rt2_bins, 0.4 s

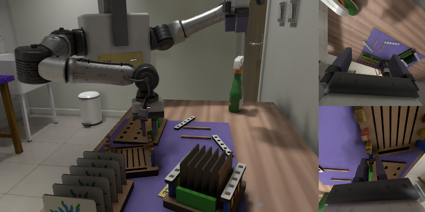R 534 -51 84, -1 0 -100, -31 -95 0, 21. L 450 340 379, 0 0 -100, 95 -31 0, 94. Base. Camera 1218 -311 413, -87 38 -32, 41 91 -3

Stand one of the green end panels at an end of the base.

0 78 160 140 128 127 86 191 128 128 128 128 128 128 0 128 128 128
